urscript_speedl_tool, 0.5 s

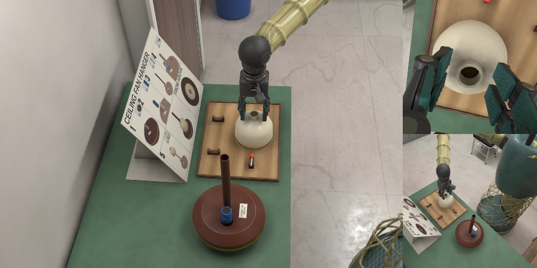R 78 1052 988, 0 100 0, -99 0 13, 52. Camera 1181, -6 76 65, 100 8 0

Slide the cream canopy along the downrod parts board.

speedl(in_tool([0.001, -0.001, 0.013, 0.00, 0.00, 0.00]), a=5)
rq_move(136)
